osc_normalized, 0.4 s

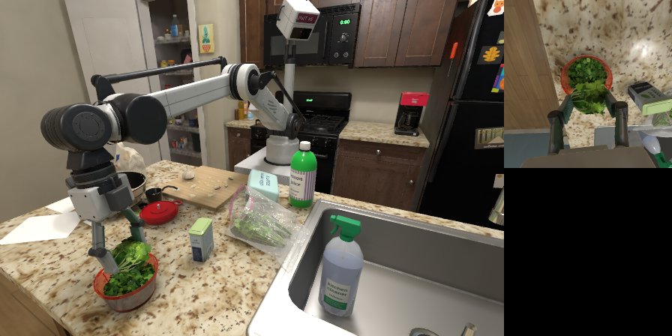R 46 -896 1021, 15 2 -99, -14 99 0, 57. Base. Camera 431 -1103 1344, -43 82 -37, 89 46 -1

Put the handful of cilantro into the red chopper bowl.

[-0.018, -0.015, -0.191, 0.000, 0.000, 0.000, 0.11, 0.000, 0.000, 0.000]
